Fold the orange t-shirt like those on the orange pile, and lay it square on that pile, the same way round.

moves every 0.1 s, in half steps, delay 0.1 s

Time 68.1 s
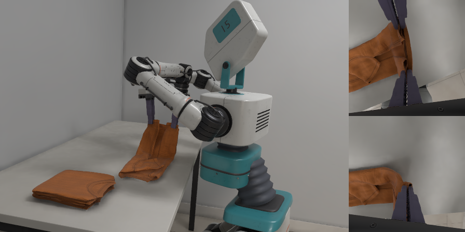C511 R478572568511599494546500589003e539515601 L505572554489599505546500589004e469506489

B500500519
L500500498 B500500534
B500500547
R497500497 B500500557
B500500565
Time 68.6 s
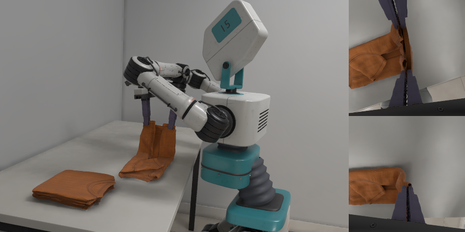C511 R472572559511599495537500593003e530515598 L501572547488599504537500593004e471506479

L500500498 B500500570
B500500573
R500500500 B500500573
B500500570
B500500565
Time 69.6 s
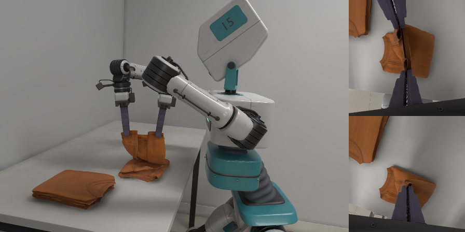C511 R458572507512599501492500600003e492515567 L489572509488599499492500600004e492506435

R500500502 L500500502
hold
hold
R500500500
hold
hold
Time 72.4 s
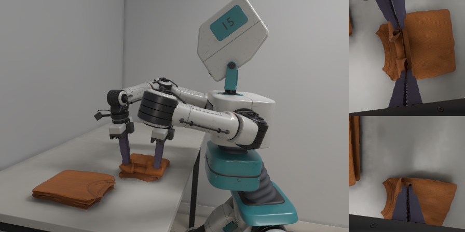C511 R460599501514598511519487597003e488526559 L490599495491598516521487597004e492527410

R497506488 L497506488502500500500
hold
R500500498500500500500
L500500500
hold
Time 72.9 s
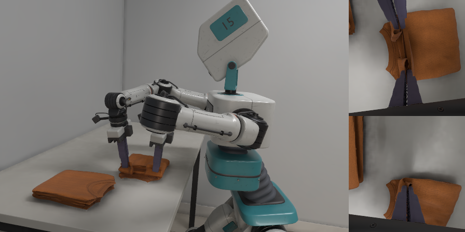C511 R459601499515598512519485597003e488528555 L489601493491598518521485597004e494529406

hold
R500492502 L500492502
R501484504 L501484504
R500474508 L502474508
R501466512 L503464512
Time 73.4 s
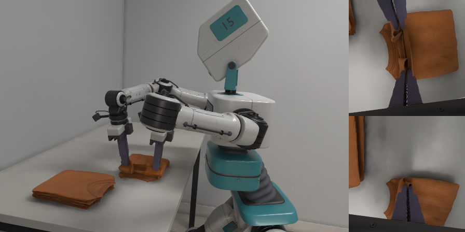C511 R459598499515598512519485597003e488527555 L490598493491598517521485597004e494528406

R503456516 L503456516
R504448520502500500500 L504450520e502466518
R505446523 L505446523
R506446527 L506446527
R507448531502500498500 L507448531502502500500
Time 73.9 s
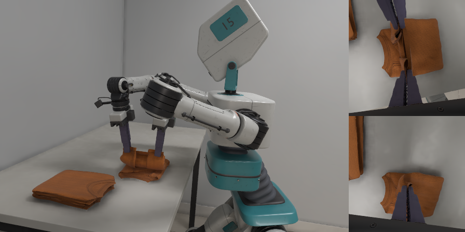C511 R460585505515598513519484597003e490521559 L491585498491598517521485597004e494520411

R507448533503500497500 L508446535504502499500
R508448537504500499500 L508448537504500499500
R509448541504500499500 L509450539504500499500
R510452545504500499500e520458526 L510452545504500499500
R510458545504500499500e524454527 L510458547504500499500
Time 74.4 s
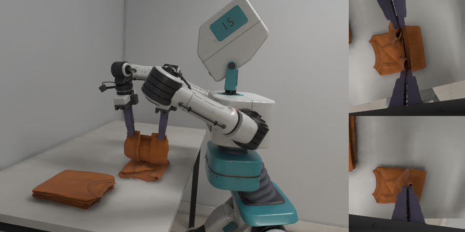C511 R462571515516598515519482597003e493513566 L493571508492598520521482596004e494513419

R511464549504500499500e525460529 L511466549
R511472551504500499500e523466532 L509472551504500499500
R512478555506500499500e522474536 L510476555506500499500
R513480559e524474536 L513480559506502499500
R513484561505500497500e529474537 L514484563506502501500
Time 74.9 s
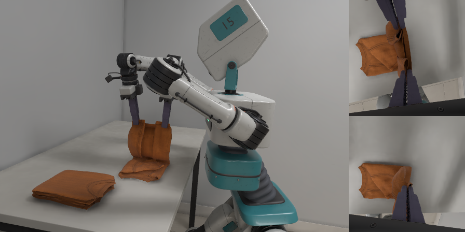C511 R465563529516597519519479596003e499503575 L496563522493597523521479596004e493507431

R514488563e523482540 L514488563506500501500
R512498557504500499500 L511498557
R509508551 L509510551
R509516543 L507518543502500500500
R507522533 L507520533
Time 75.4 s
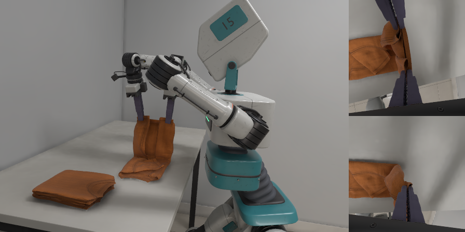C511 R468562544517596521518476595003e505499587 L499562538493596525521477595004e493505445

R505520523 L505520523
R504516518 L503516516
L502508508
L501502504
R500500500
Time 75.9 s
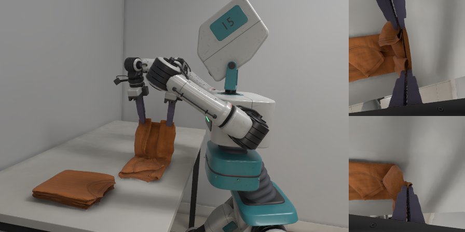C511 R470566549517596521518476595003e506501593 L500566543493596526521476595004e493507451

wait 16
R500500498 L500500498
R499500494 L498500492
R497500486 L497500486
R495502479 L496502480
R494504473 L494504475498500500500
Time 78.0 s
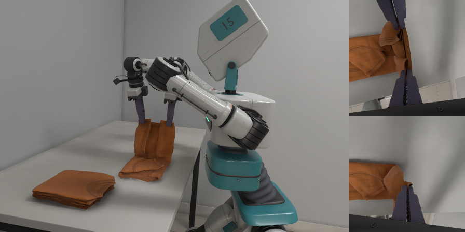C511 R469566547517596521518476595003e506501592 L499566541493596526521476595004e493507450

R493506467498500500500 L492506465
R491508461 L493508459
R491510457498500500500 L491510457498500500500
R490514455498500500500 L490514455
R490518455 L490518455496500499500
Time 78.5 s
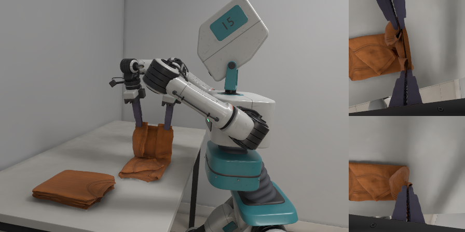C511 R467568537517597520518477596003e502502584 L497568531492597525521477595004e492508441

R490522455498500500500 L490522455
R491526457496500501500 L491524457
R491526459 L491526459498500500500
R491528461498500502500 L493530461
R491530461498500502500e491510469 L494532462496500501500
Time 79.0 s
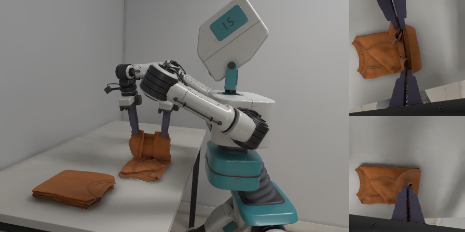C511 R465575525516597518518479596003e497506575 L495575519492597523521479596004e491512430

R492532463496500501500e490512472 L492532465
R492534465 L492532465496500501500
R493536467496500501500 L492534465
R492538465 L492536465498500500500
R492536465496502501500 L492536465498500500500
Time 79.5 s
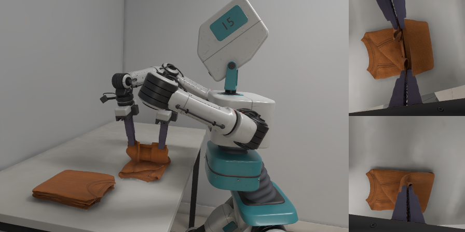C511 R463584515516598515518482597003e494510567 L493584509492598520521482596004e491516421

R493536467 L493536467498500500500
R493536469498500502500 L493538469498500500500
R493538467 L493536467498500500500
R493534469498500500500 L493534467498500500500
R494530471 L494530471498500500500e507510476
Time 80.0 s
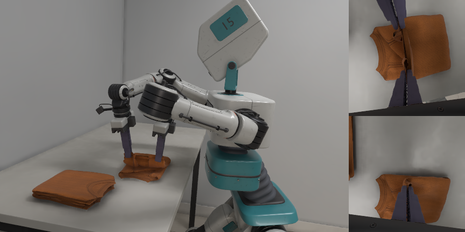C511 R461594506515598514519483597003e491516560 L491594500492598518521484596004e492522413

R494524475 L494526475
R495520479 L495520479
R496516482 L499514484
R497510488 L497510488
R499506494
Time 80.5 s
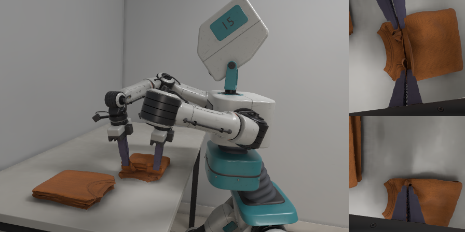C511 R459600500515598513519484597004e490521553 L490600494491598518521484597004e494525407

L500502498
hold
hold
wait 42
R498502492500500500515 L498502492500500500515
R497504484500500500533 L497504484500500500533
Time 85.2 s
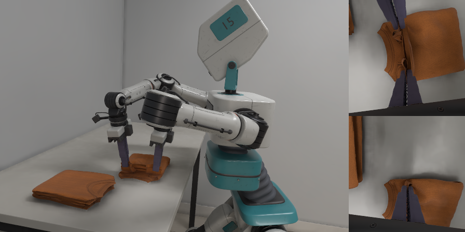C511 R459600499515598513519484597004e490521553 L490600493491598518521484597004e494526407

R495504479498500500500 L495506479498500500500
R495504479496500501540 L495504479496500501540
R495506479496500501540 L495504479496500501523
R495506477494500501523 L495504477494500501500
R496504474492500502500 L494504475492500502500
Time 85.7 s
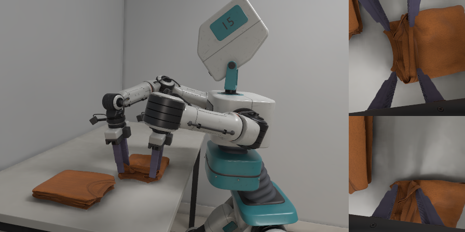C511 R458602494515598510519487597050e490524548 L488602487491598515521487597050e496527403

R494502475492502502500 L494502475492500502500
R495500477492502502500 L494500475492500502500
R495496479492500502500 L495496479492500502500
R497486484492500502500 L497486484492498502500
R497474488494500501500 L498474490494498501500
